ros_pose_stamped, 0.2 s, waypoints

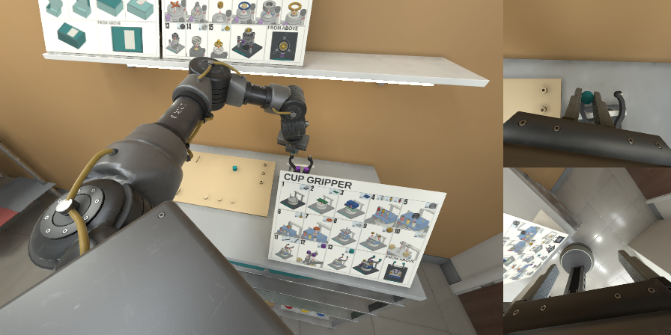R 528 -289 376, 0 0 -100, 0 -100 0, 110. L 679 354 147, 49 17 -85, 33 -94 0, 21. Base. Head 44 44. Camera 110 56 638, 52 49 -70, 69 -73 0
right_pose: {position: {x: 0.5285, y: -0.2887, z: 0.3756}, orientation: {x: 1.000, y: 0.000, z: 0.000, w: 0.000}}
right_gripper: {position: 0.1100}
left_pose: {position: {x: 0.6786, y: 0.3536, z: 0.1469}, orientation: {x: -0.949, y: -0.164, z: -0.267, w: 0.045}}
left_gripper: {position: 0.0209}
base: {forward: 0.0000, left: 0.0000, turn_left: 0.000}
head: {pan: 0.759, tilt: 0.769}

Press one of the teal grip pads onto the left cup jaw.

right_pose: {position: {x: 0.5282, y: -0.2884, z: 0.3758}, orientation: {x: 1.000, y: 0.000, z: 0.000, w: 0.000}}
left_pose: {position: {x: 0.6800, y: 0.3545, z: 0.1438}, orientation: {x: -0.949, y: -0.160, z: -0.267, w: 0.044}}
left_gripper: {position: 0.0000}
base: {forward: 0.0001, left: 0.0000, turn_left: 0.000}
